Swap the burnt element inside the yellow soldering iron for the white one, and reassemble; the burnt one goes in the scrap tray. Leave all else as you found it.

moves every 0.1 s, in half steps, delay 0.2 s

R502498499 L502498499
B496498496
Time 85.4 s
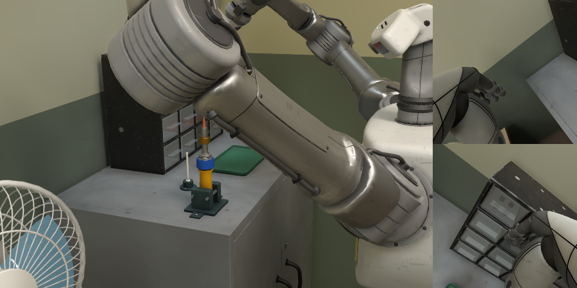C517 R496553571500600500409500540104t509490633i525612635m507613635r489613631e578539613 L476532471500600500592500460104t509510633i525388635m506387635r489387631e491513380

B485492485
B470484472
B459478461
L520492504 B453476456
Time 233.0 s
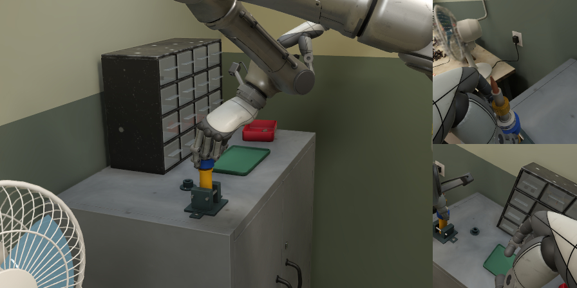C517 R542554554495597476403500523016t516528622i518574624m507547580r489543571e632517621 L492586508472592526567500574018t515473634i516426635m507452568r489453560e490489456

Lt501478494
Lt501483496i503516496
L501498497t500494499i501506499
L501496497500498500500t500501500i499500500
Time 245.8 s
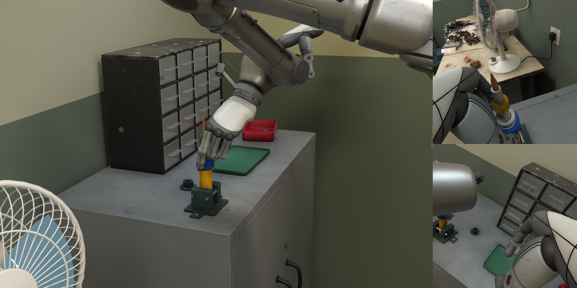C517 R543554554494597476403500523016t516528622i518574624m507547580r489543571e632517621 L492587508466592519549500587018t515472634i517425635m507451568r488454560e489493459

L500500496500528500500t503478494
L503500496500510500500t503478494
Lt503478494
Lt503478494
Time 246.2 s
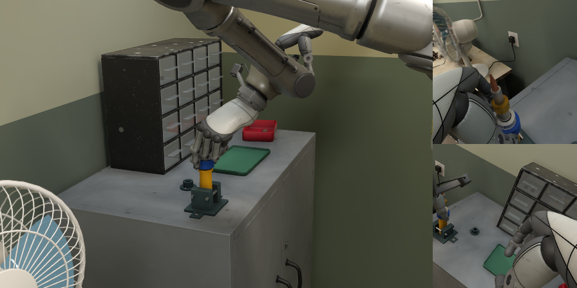C517 R542554554495597476403500523016t516528622i518574624m507547580r489543571e632517621 L492587508472592527568500573018t515472634i517425635m507451568r488454560e488492454

Lt502483496i502517496
L501498497t501494499i501506499
L501496497500496500500t500501500i500499500
L501496497500482500500
L502498499500462500500i500499500
L504498503500438500500t500500499
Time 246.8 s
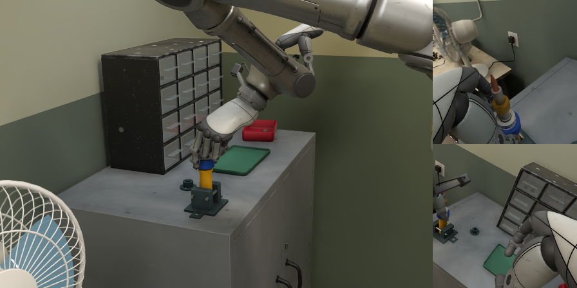C517 R542554554495597477403500523016t516528622i518574624m507547580r489543571e632517621 L492587508472592526568500574020t515474634i517424635m507451568r488454560e488492454

L504498505500418500500t500502500i500497500
L503498505498402501500
L501500506497388499500t500502500
L501500506499382498500m500501502r500501502e509528538
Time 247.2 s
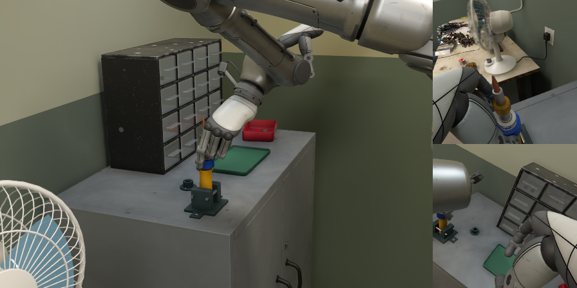C517 R543554554495597477403500523016t516528622i518574624m507547580r489543571e632517621 L492587508462592509522499598024t514476634i517422635m507451568r488454560e491495464

L498498505500382500500t500501500m500501506r500501506
L496498506500382500500m500500506r501503507e497526504
L495498503500382500500m500500507r501502507
L494498501500382500500m500500506r500501505e482522468
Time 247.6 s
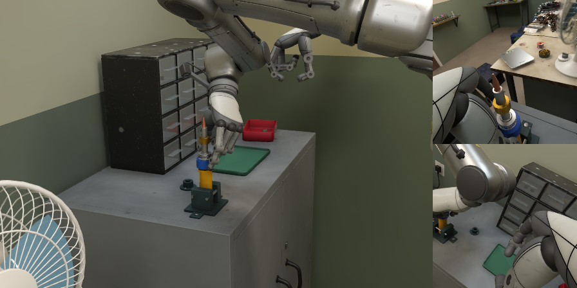C517 R543554555495597476403500523016t516528622i518574624m507547580r489543571e632517621 L493587509469592476439500580025t514478634i517421635m507453572r489455564e492500468

L490498498502380499500m500501505
L489500496502380499500r500500502e473510426
L490500494502382499500i499500500e468520398
L490498494500382500500m500500501e469528368
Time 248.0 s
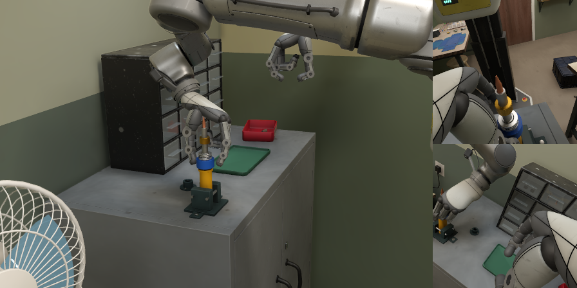C517 R543554555494597476403500523016t516528622i518574624m507547580r489543571e632517621 L492587509499592461400500504025t514478634i517420635m507453579r489457570e487502457

L491498491500380500500e478524353
L492498488503380501500e494494354
L497498488503384501500e511460370
L499498489503392501500e519444402
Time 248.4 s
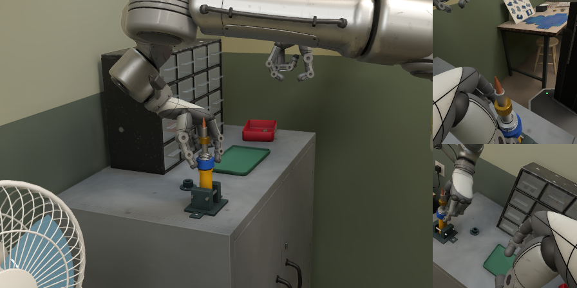C517 R542554554495597476403500523016t516528622i518574624m507547580r489543571e632517621 L492587509529592472433499425025t514478634i516420635m507453580r489457571e483504428

L500498491503406501500e523432438
L502498495503428501500e522428481
L503498496503448501500
L503498496501472502500
